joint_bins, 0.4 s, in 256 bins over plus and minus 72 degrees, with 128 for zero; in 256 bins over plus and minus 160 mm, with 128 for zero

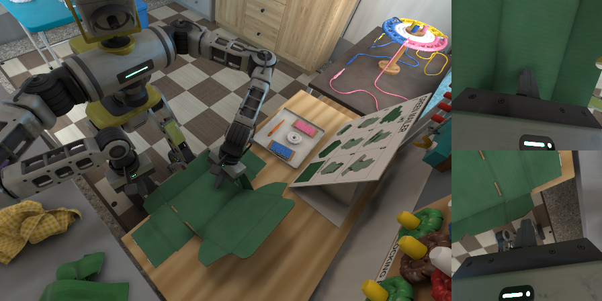R joints 94 58 -95 137 -98 86 -92, 327 -186 57, 15 -1 -99, -15 -99 -1, 0. L joints 86 25 -94 92 95 -66 -26, 454 3 17, 0 -34 -94, -100 2 -1, 0. Torso joints 270. Base. Camera 676 -243 687, -36 44 -82, 72 69 6

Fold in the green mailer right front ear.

123 124 126 113 122 123 115 0 128 128 128 127 128 128 128 0 128 128 128 128
